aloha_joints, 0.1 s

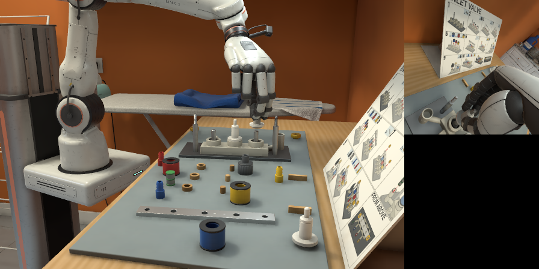R joints -21 2 102 -60 73 58, 612 85 130, 3 -1 -100, 73 -68 3, 9, tips 21 50 177, 34 80 178, 9 81 178, -14 61 80, -31 59 72. Torso joints 368. Base. Camera 957 -792 320, -48 84 -26, 87 50 -1
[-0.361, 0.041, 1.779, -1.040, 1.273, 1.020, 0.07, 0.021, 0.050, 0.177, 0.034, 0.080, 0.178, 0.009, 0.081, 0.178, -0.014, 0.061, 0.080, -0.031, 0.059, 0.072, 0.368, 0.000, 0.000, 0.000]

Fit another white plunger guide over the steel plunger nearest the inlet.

[-0.359, 0.022, 1.830, -1.038, 1.211, 1.087, 0.00, 0.022, 0.057, 0.174, 0.033, 0.074, 0.177, 0.009, 0.077, 0.176, -0.015, 0.061, 0.080, -0.030, 0.059, 0.072, 0.368, 0.000, 0.000, 0.000]
